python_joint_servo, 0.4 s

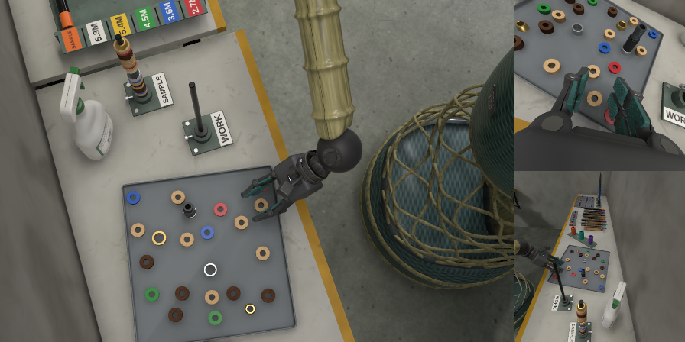R joints 105 10 58 122 35 60 107, 624 193 53, 61 35 -71, 50 -87 0, 44. Torso joints 532. Camera 642 452 1371, -1 -24 -97, -100 -8 2
arm.servo_j([1.831, 0.180, 1.014, 2.130, 0.604, 1.045, 1.874])
arm.gripper.move(0.044)
torso.move(0.532)

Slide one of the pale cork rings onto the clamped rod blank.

arm.servo_j([1.805, 0.174, 1.003, 2.119, 0.575, 1.051, 1.884])
